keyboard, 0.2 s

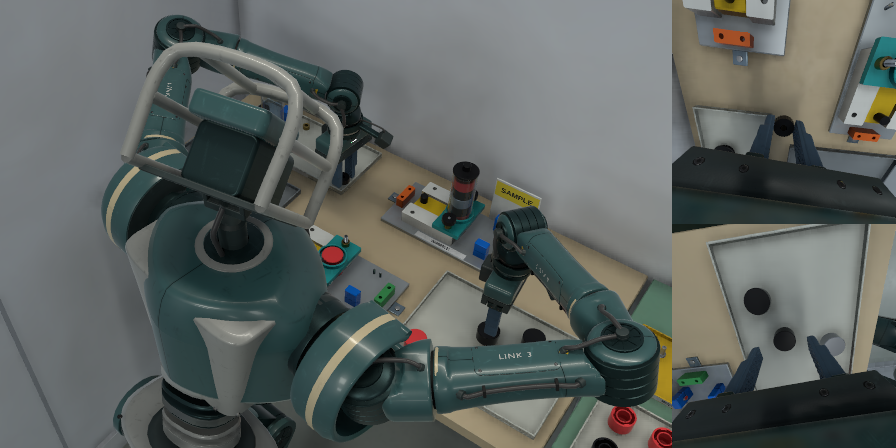R 289 1112 853, -1 100 -1, -50 -1 -86, 63. L 26 1108 1188, 1 100 2, -68 2 -73, 27. Base. Camera 1192, 1 72 69, 100 -1 0

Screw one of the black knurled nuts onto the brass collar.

L> d1 r14 s50 e4 x8
